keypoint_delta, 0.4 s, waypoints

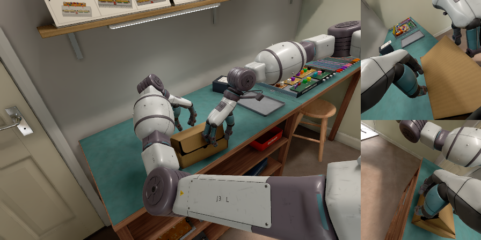R 103 536 624, 2 100 -3, -89 0 -45, 43, tips 21 27 153, 30 89 155, 6 90 155. L -37 543 756, 6 99 -12, -83 -1 -56, 42, tips 21 -27 153, 30 -89 155, 6 -89 155. Base. Camera 1431, -6 56 83, 99 11 0

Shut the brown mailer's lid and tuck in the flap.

R495510510505499496497498492t500500500i500500500m499500499 L500509500495498496503500500t499502500i501497501m500500500 B500500500
